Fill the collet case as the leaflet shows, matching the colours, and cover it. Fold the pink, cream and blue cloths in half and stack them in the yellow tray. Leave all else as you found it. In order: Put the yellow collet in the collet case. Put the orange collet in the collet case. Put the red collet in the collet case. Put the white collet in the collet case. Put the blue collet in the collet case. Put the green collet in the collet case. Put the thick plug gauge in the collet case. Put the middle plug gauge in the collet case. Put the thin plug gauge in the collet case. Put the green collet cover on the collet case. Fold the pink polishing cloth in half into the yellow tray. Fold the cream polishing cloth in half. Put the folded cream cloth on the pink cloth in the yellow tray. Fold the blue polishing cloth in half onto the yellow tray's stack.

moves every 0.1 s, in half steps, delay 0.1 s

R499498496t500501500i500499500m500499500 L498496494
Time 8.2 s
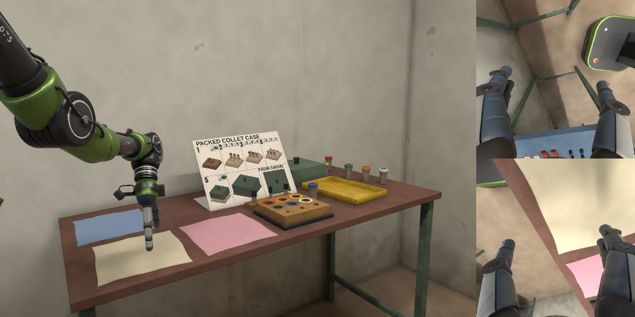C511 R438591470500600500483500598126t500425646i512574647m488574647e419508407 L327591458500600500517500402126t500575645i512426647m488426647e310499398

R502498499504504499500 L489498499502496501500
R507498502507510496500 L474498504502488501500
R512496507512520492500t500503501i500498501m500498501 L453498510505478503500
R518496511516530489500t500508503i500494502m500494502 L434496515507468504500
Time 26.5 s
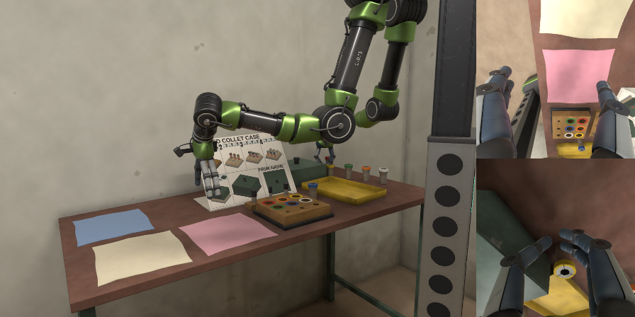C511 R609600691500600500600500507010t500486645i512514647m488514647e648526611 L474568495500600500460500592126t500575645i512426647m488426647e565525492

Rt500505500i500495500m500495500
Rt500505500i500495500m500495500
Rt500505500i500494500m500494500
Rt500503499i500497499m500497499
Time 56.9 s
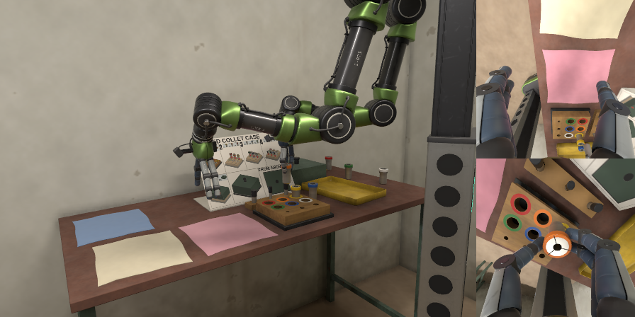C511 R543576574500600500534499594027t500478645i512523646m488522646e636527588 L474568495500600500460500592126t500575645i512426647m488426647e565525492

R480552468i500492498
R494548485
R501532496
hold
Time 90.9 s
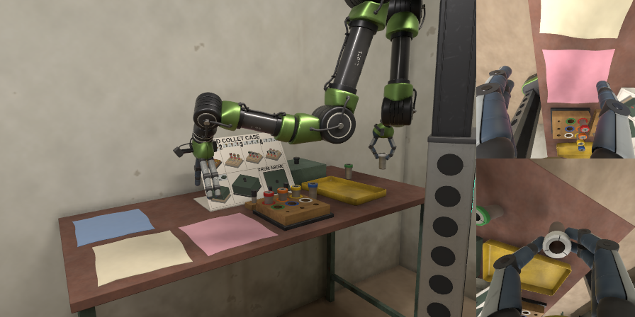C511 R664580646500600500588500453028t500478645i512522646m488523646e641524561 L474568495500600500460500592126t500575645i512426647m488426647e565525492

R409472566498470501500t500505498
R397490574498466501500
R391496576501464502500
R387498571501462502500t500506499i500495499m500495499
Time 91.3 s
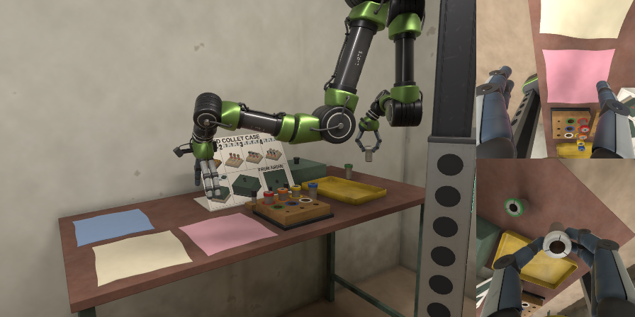C511 R649575657501600499595499468028t500478645i512522646m488523646e650526565 L474568495500600500460500592126t500575645i512426647m488426647e565525492

R383498555501460502500t500507498i500494498m500494499
R377498534501456502500i500493498
R373498506501454502500i500494498
R374498477501454502500t500505499i500495499m500496499
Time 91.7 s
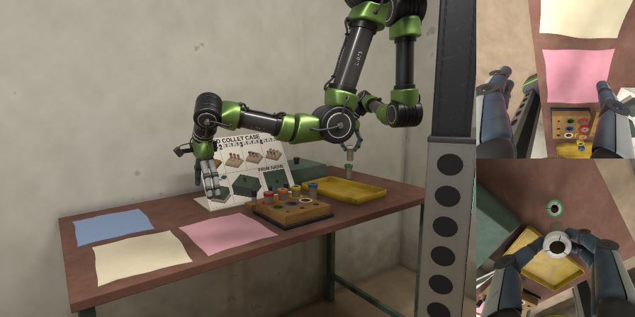C511 R630575665501600500599499490027t500478645i512522646m488522647e655528577 L474568496500600500460500592126t500575645i512426647m488426647e565525492

R381498450501456502500t500504499i500496499
R391498428501458502500m500497499
R400498415499460502500t500503499i500497499
R404498407499462502500m500498499
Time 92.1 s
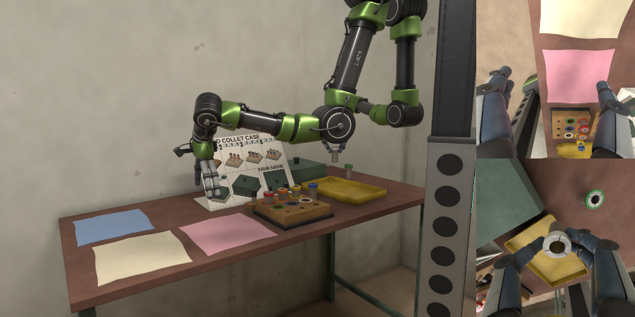C511 R611575658502600500599498514028t500478645i512522647m488523647e657529580 L474568495500600500460500592126t500575645i512426647m488426647e565525492

R407500402499464502500
R409500402499464502500
R412500399499464502500t500504499i500496499m500497499
R417498395499464502500t500505499i500495499m500496499
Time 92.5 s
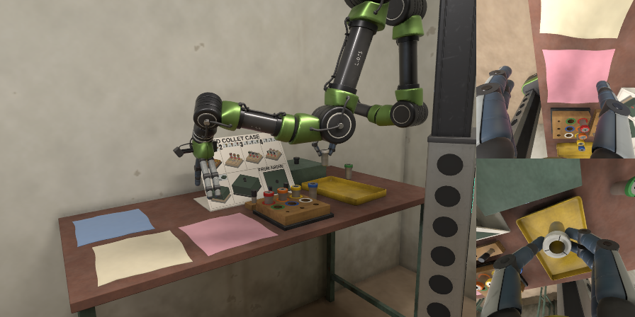C511 R595575643501600500594499534028t500477645i512523647m488523647e660528578 L474568495500600500460500592126t500575645i512426647m488426647e565525492

R424498389499464502500t500506499m500495499
R431498385499466502500
R436498381499468502500m500496499
R443500377499468502500t500504499i500496499m500497499
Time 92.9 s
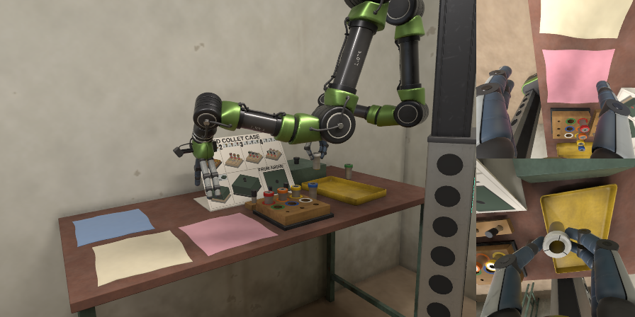C511 R582575625501600501586499552028t500478646i512522647m488522647e663528579 L474568495500600500460500592126t500575645i512426647m488426647e565525492

R449500375499470502500t500502499i500497499m500498499
R454500374499470502500i500498499
R458498373499472502500t500501499m500499499
R460498372498472501500t500502499m500499500
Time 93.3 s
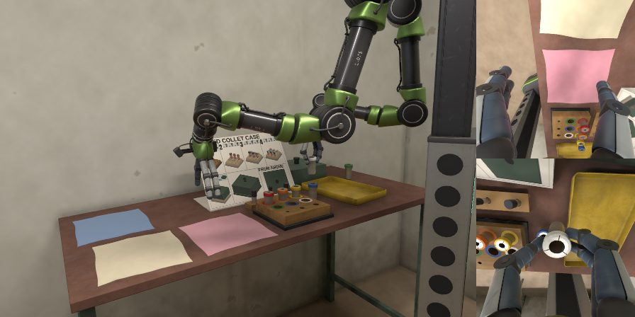C511 R573575605501600501576499565029t500477646i512523647m488523646e665528582 L474568495500600500460500592126t500575645i512426647m488426647e565525492

R460498370498472501500t500505499i500496499m500497500
R460498370498472501500t500508498i500494498m500495499
R460498370498472501500t500510497i500492498m500493498
R460498372498472501500t500508497i500493498
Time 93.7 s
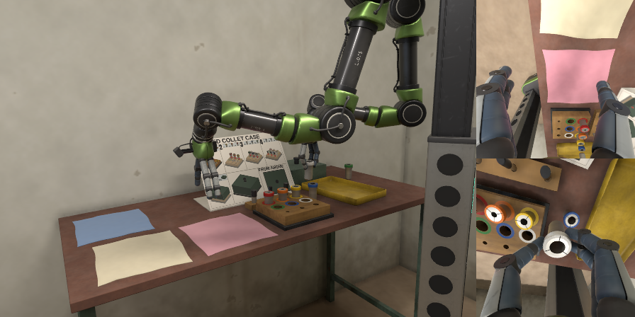C511 R566575585501600501565499576028t500478645i512523646m488523647e663529585 L474568495500600500460500592126t500575645i512426647m488426647e565525492

R464510384498476501500t500506498i500494498m500495498
R470532407498480501500t500504499i500495499m500496499
R481548437
R492556467499492502500t500506499
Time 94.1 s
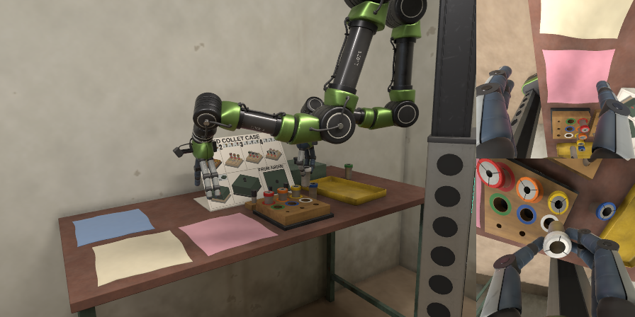C511 R560578567501600501554498584028t500478645i512522646m488523646e656529587 L473568495500600500460500592126t500575645i512426647m488426647e565525492

R499546488
Rt500505498
R502512501498500501500m500497499
Rt500503499i500497499
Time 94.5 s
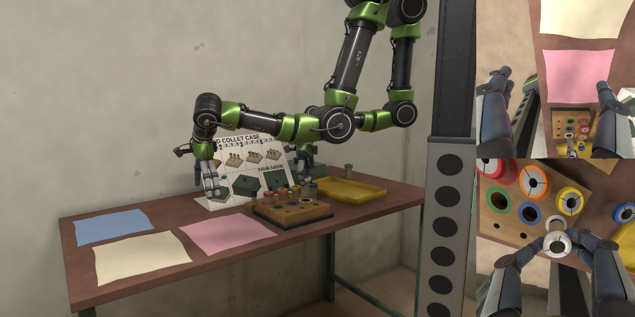C511 R560585564500600501552499585028t500478645i512523647m488523647e655529587 L474568495500600500460500592126t500575645i512426647m488426647e565525492

hold
Rt500505499i500495499m500496499
R504498499t500506498
R506502498i500495498
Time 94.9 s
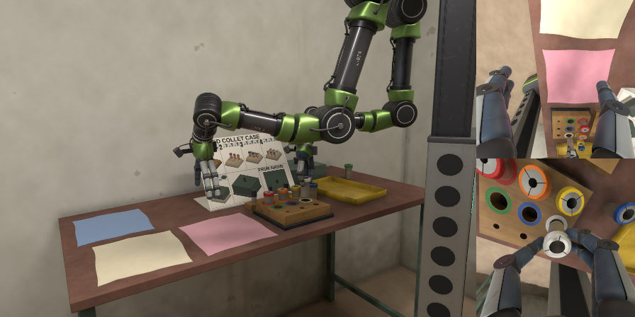C511 R559586564500600500552500585028t500477645i512522647m488523647e655529587 L474568495500600500460500592126t500575645i512426647m488426647e565525492

R508506498
R506510500t500504499
R506510500t500505499
R504512501t500506498i500494498m500495498
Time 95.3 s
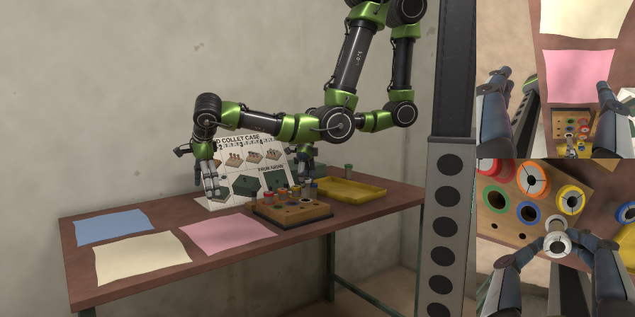C511 R560587564500600500552500585028t500478645i512522646m488523647e655529587 L474568495500600500460500592126t500575645i512426647m488426647e565525492

R502512499t500507498m500494499
R502512499m500495499
R502512499i500494499m500495499
R502512501
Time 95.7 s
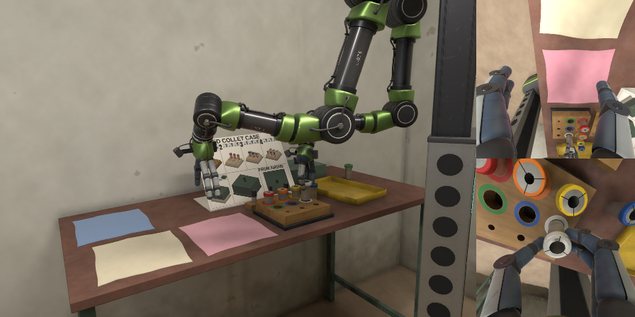C511 R560589564500600500552500585027t500478645i512522646m488522647e655529587 L474568495500600500460500592126t500575645i512426647m488426647e565525492

R502512501
R502512501t500506499
R504512501t500505499i500495499m500496499
R504512501
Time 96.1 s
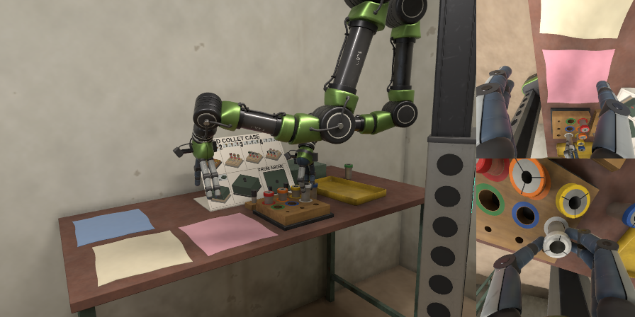C511 R560592564500600500552500585028t500478645i512522647m488522647e655529587 L474568495500600500460500592126t500575645i512426647m488426647e565525492

R502512501t500504499i500496499m500498500
R502512499t500503499i500497499
R502514499t500502499i500498499m500499499
R502514499m500499499
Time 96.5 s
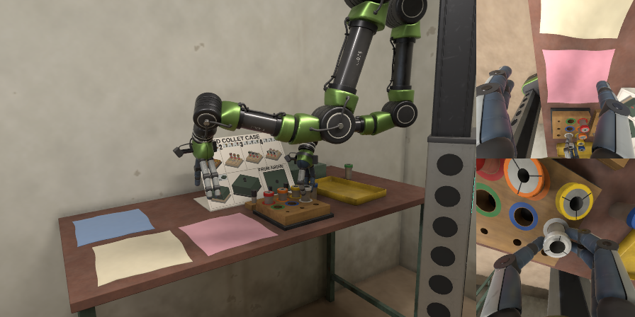C511 R560594564500600500552500585028t500477645i512523647m488523647e655529587 L474568495500600500460500592126t500575645i512426647m488426647e565525492

R502510501t500501499i500498499
R502508501t500504499i500496499m500497499
R504506501t500507498i500494498m500494499
R504506499t500511497i500491498m500492498
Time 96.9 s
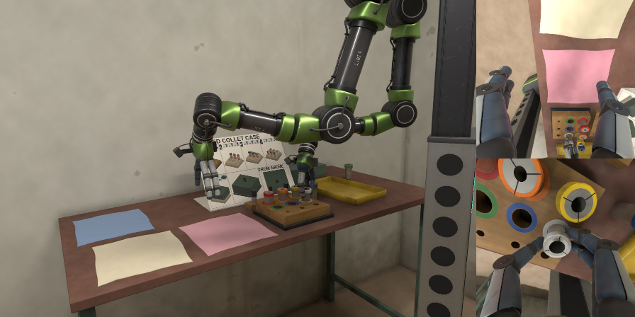C511 R560596564500600500552500585029t500477645i512523647m488523646e654529587 L474568495500600500460500592126t500575645i512426647m488426647e565525492

R504506499m500492498
R502506499t500509497i500492498m500493498
R502508501t500507498i500494498m500494499
R504510501t500505498i500495498m500496499
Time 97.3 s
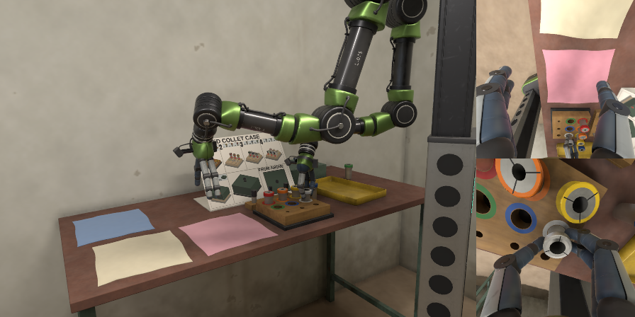C511 R560597563500600500552500585026t500479645i512522646m488522646e654529587 L474568495500600500460500592126t500575645i512426647m488426647e565525492

Rt500504499i500496499
Rt500503499m500498499
Rt500502500m500499500
Ri500497500
hold
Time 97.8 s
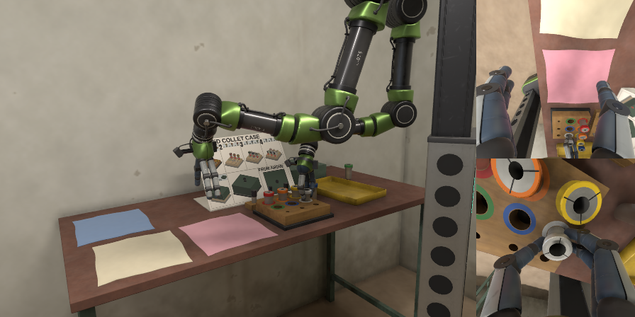C511 R560599564500600500552500585025t500479645i512521646m488521646e654529587 L474568495500600500460500592126t500575645i512426647m488426647e565525492

Ri500498500
R502498501t500501500m500499500
Rm500500499
Rm500500499
R502498499t500503499m500499500
Rt500502500
Rt500501500i500499500m500500501
Rt500498500i500501500m500501500
Rt500497500i500503500m500503500
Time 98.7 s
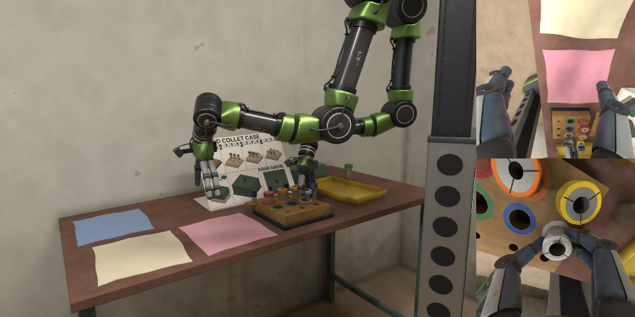C511 R560598564500600500552500585026t500478645i512521647m488521646e654529587 L474568495500600500460500592126t500575645i512426647m488426647e565525492

Rt500496500i500504500m500504500
Rt500493500i500507500m500507500
R502500501t500493500i500507500m500507500
hold
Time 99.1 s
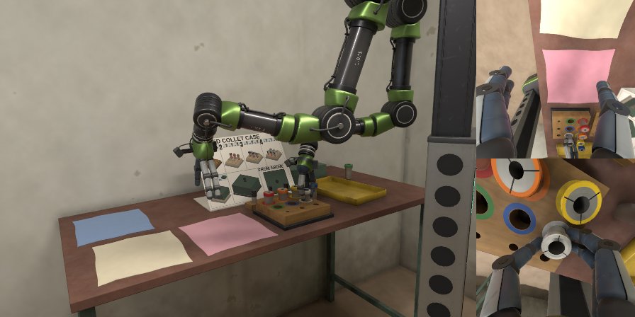C511 R560598563500600500552500585034t500474645i512525647m488525647e654529587 L474568495500600500460500592126t500575645i512426647m488426647e565525492

hold
hold
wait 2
R504484499
R504466501
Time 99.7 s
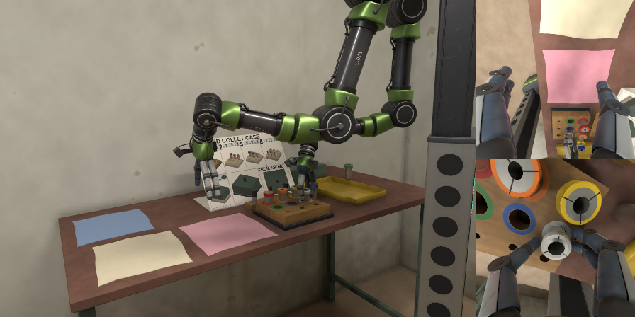C511 R560599564500600500552500585045t500469645i512530647m488530647e654529587 L474568495500600500460500592126t500575645i512426647m488426647e565525492

R506444507
R509430516t500499500i500501500m500501500
R517438537501498502500
R526458559t500498500i500502500m500502500
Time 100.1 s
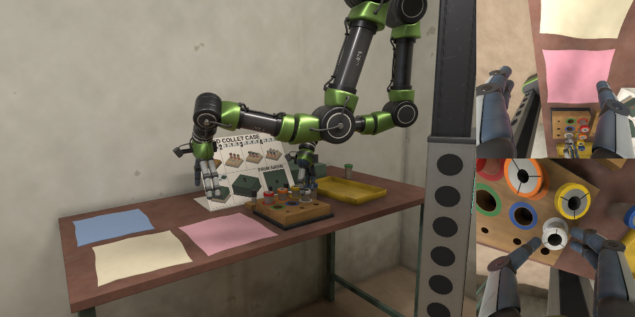C511 R561592564500600500552500585045t500469645i512531647m488530647e656529587 L474568495500600500460500592126t500575645i512426647m488426647e565525492

R535478577500496500500
R538490585t500498500i500502500m500502500
R538496587500496500500
R538500587t500498500i500502500m500502500
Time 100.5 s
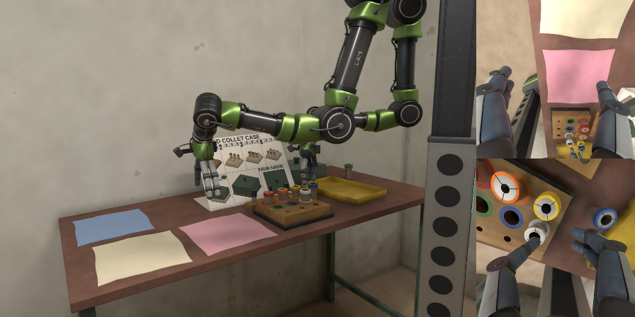C511 R565586575500600500551500586048t500467645i512532647m488532647e660529587 L474568495500600500460500592126t500575645i512426647m488426647e565525492

R538502587i500501500
R538508585502498499500
R531526568
R522542548502498499500
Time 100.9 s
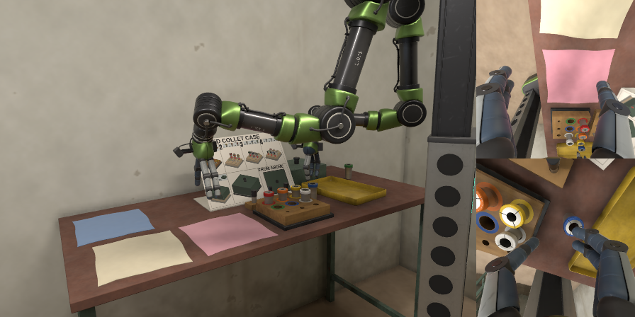C511 R571587589499600499550501587051t500465645i512533647m488534646e664529585 L474568495500600500460500592126t500575645i512426647m488426647e565525492

R514550525
R507546510
R503540503
R502534501
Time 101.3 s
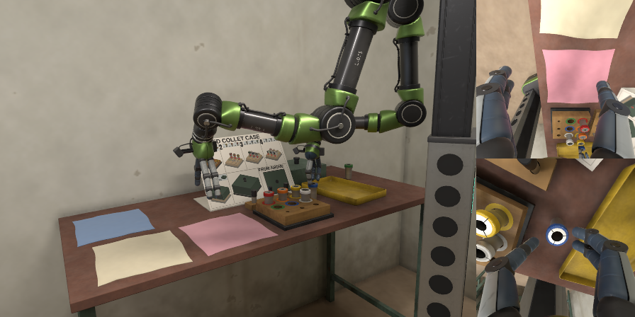C511 R573594595500600500549500587051t500465645i512533647m488534646e664529584 L474568495500600500460500592126t500575645i512426647m488426647e565525492

R502530499
R502524499
R502520499
R502514499
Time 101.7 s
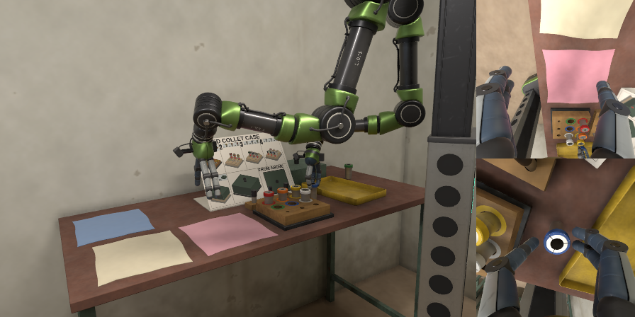C511 R573599595500600500549500587051t500465645i512533647m488534646e663529584 L474568495500600500460500592126t500575645i512426647m488426647e565525492

R502508501
hold
hold
R504500499
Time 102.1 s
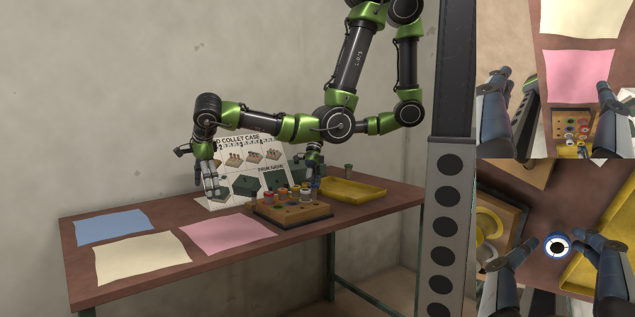C511 R573601595500600500549500587051t500465645i512533647m488534646e663529584 L474568495500600500460500592126t500575645i512426647m488426647e565525492

hold
hold
Rt500502500i500498500m500498500
Rt500511498i500491499m500491499
Rt500503500i500497500m500498500
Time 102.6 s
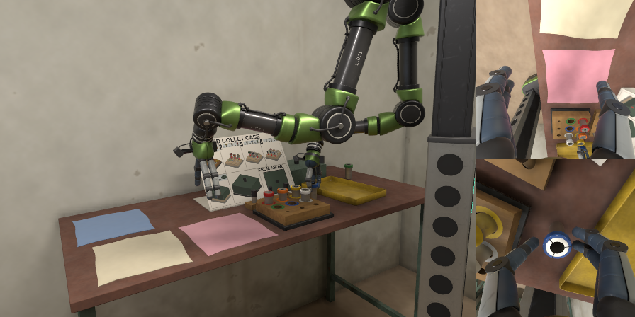C511 R573601595500600500549500587050t500466645i512533647m488533646e663529584 L474568495500600500460500592126t500575645i512426647m488426647e565525492

Rt500513497i500489498m500490498
Rt500501501i500498500m500498500
Rt500507499i500494499m500494499
Rt500497502i500502501m500501501
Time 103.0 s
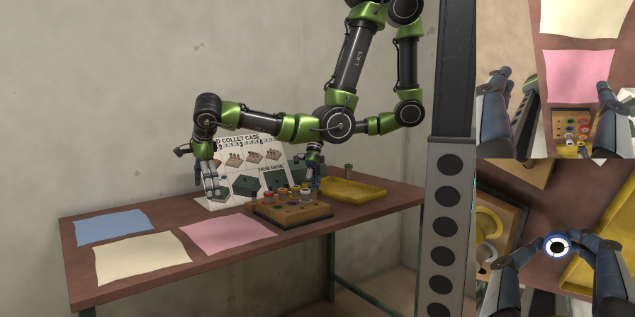C511 R573601595500600500549500587032t500476644i512524646m488525646e663529584 L474568495500600500460500592126t500575645i512426647m488426647e565525492

hold
Rt500502500i500499500m500499500
Rt500513496i500490498m500491498
Rt500521492i500484495m500485496
Rt500501500i500499500m500499500
Rt500506499i500495499m500495499
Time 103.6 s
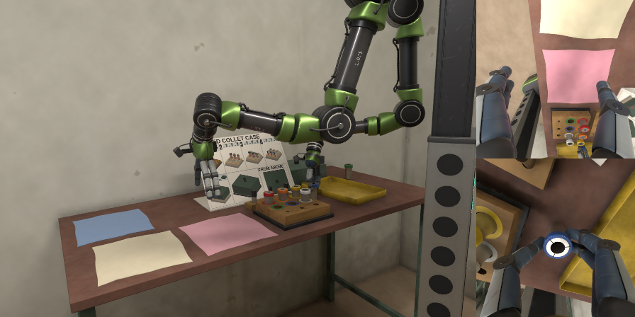C511 R573601595500600500549500587027t500479644i512523646m488523646e663529584 L474568495500600500460500592126t500575645i512426647m488426647e565525492

Rt500509497i500492498m500492498
Rt500517494i500487496m500487496
Rt500515494m500488496
Rt500515495i500486496m500487497
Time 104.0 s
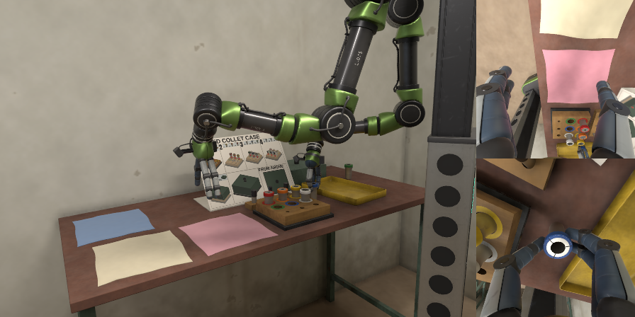C511 R573601595500600500549500587027t500479644i512523646m488523646e663529584 L474568495500600500460500592126t500575645i512426647m488426647e565525492

Rt500514495i500487496
Rt500513496m500488497
Rt500512496i500488497m500489497
Rt500511497i500489497m500490497
Rt500510497i500490497m500491497
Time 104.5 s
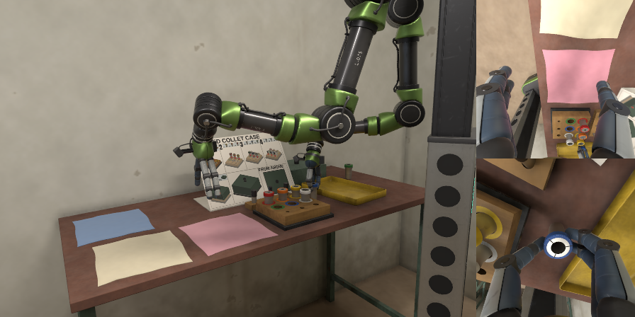C511 R573601595500600500549500587026t500479644i512522646m488522646e663529584 L474568495500600500460500592126t500575645i512426647m488426647e565525492

Rt500509497i500491497m500492497
Ri500492498m500493498
Rt500508498
hold
R502496501
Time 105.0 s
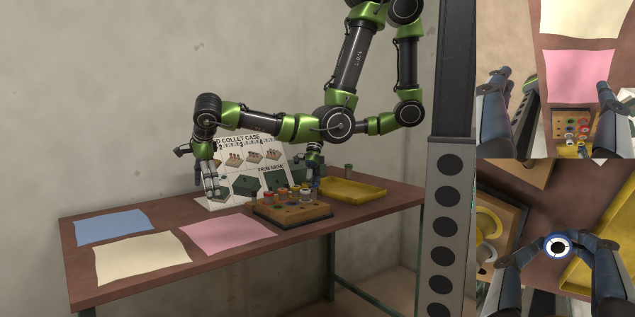C511 R573601595500600500549500587027t500479645i512522646m488522646e663529584 L474568495500600500460500592126t500575645i512426647m488426647e565525492

Ri500493498m500494498
R502496501t500508498
Rt500507498
Ri500494498m500495498
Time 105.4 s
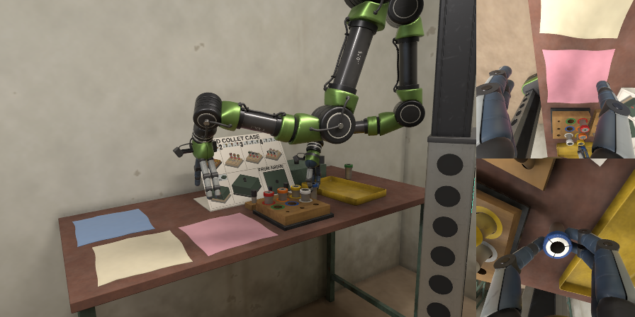C511 R573601595500600500549500587027t500478645i512522646m488522646e663529584 L474568495500600500460500592126t500575645i512426647m488426647e565525492

Rm500495499
hold
R502496499
R502490499
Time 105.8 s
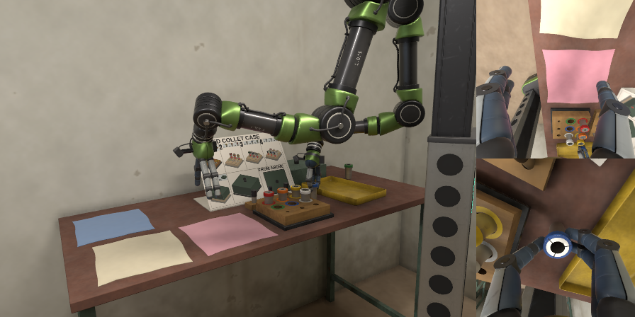C511 R573601595500600500549500587027t500478645i512523646m488523646e663529584 L474568495500600500460500592126t500575645i512426647m488426647e565525492

R502482499
R502472501
R502460501t500506498
R502434501
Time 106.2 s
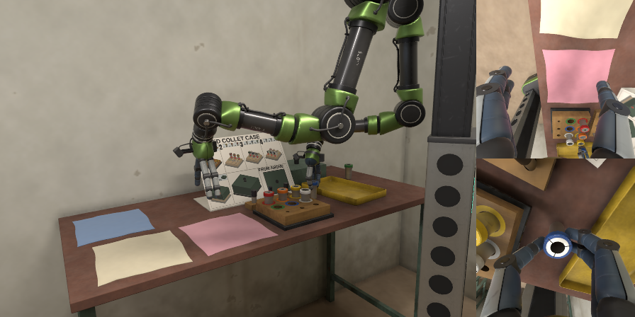C511 R573598595500600500549500587027t500478645i512523646m488523646e663529584 L474568495500600500460500592126t500575645i512426647m488426647e565525492

R502410499
R501394498
R497392490498498501500
R483412470498496499500
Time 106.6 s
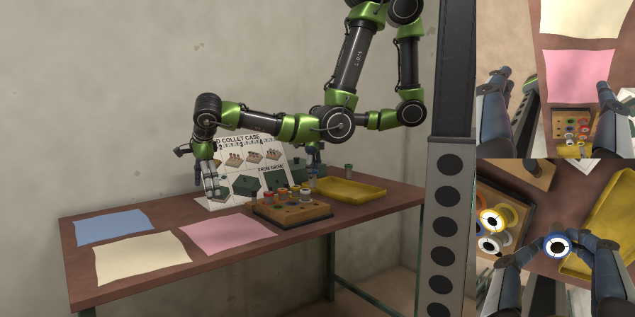C511 R573585595499600500549500587027t500478645i512523646m488522646e664528584 L474568495500600500460500592126t500575645i512426647m488426647e565525492

R463438446499492498500
R449466425499490498500
R441484413500488500500
R439494407500488500500
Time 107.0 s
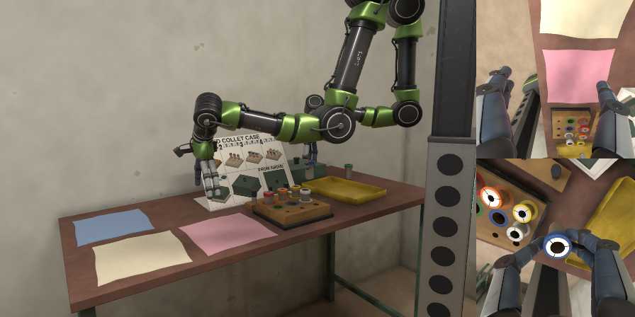C511 R567575587500600500545500589027t500478645i512522646m488522646e660529586 L474568495500600500460500592126t500575645i512426647m488426647e565525492

R439496405498488501500
R439496407498488501500
R439496407499488502500
R439496407499488502500
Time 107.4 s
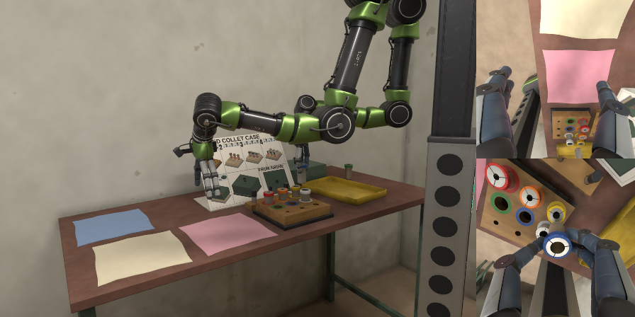C511 R557575572501600500539500592027t500478645i512522646m488522646e651529587 L474568495500600500460500592126t500575645i512426647m488426647e565525492

R440502411499488502500
R454522428498490501500
R469542451
R486552475
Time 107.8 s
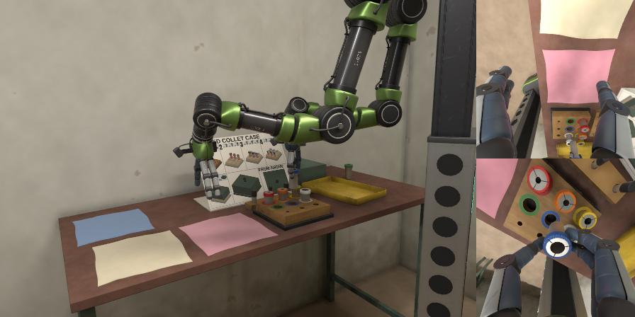C511 R547577558500600500533500594027t500478645i512522646m488522646e640528585 L473568495500600500460500592126t500575645i512426647m488426647e565525492

R495548491
R501530498
hold
hold
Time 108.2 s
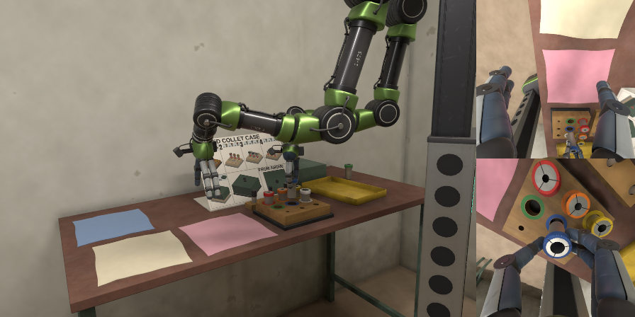C511 R546585556500600500532500595027t500478645i512522646m488522646e637527585 L474568495500600500460500592126t500575645i512426647m488426647e565525492

hold
R502498501
hold
R504500501
R504504501
